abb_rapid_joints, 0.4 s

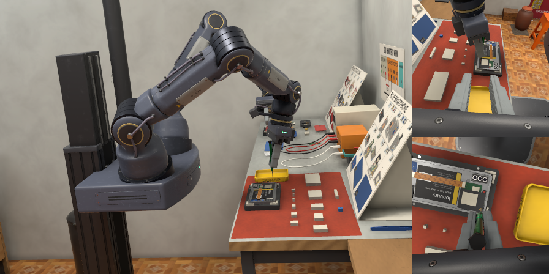R joints -5 59 33 89 -43 73 -137, 423 -7 868, -24 -7 -97, -27 96 0, 8. L joints 30 32 6 104 40 70 43, 421 176 963, 1 -91 -42, -100 0 0, 24. Torso joints 506. Base. Camera 486 -1441 1286, -18 96 -22, 98 16 -10
T_ROB_R: MoveAbsJ [-5.2,58.7,32.7,88.8,-42.8,72.5,-137.3], vmax, fine, tool0;
T_ROB_R: g_MoveTo 8.3;
T_ROB_L: MoveAbsJ [29.7,31.8,6.5,104.5,39.9,69.9,43.3], vmax, fine, tool0;
T_ROB_L: g_MoveTo 24.2;
Set_torso [506.1];
Set_base [0.0,0.0,0.0];

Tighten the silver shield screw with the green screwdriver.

T_ROB_R: MoveAbsJ [-3.6,57.3,29.4,90.6,-37.6,65.8,-119.6], vmax, fine, tool0;
T_ROB_R: g_MoveTo 0.0;
Set_base [0.0,0.1,0.0];
